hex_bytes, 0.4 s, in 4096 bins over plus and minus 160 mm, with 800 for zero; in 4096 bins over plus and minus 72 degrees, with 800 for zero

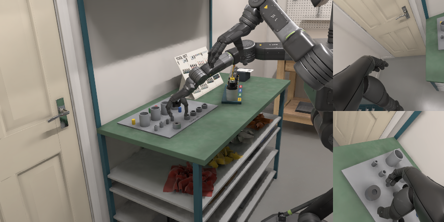R 28 590 1448, 1 100 0, -98 1 22, 61, tips 15 9 124, 24 85 125, 6 85 125, -10 40 66, -22 39 60. L 201 247 1050, 0 100 0, 100 0 2, 96, tips 15 12 123, 21 -106 124, 4 -106 125, -13 -107 122, -28 -104 102. Base. Camera 668, -2 37 93, 100 5 0

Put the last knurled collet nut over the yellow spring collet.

8B285C8A98067F77F05BD8008008008008008008008008008008008008008008008008037FF800800800000800800800800800800800800800800800800800800800800800800
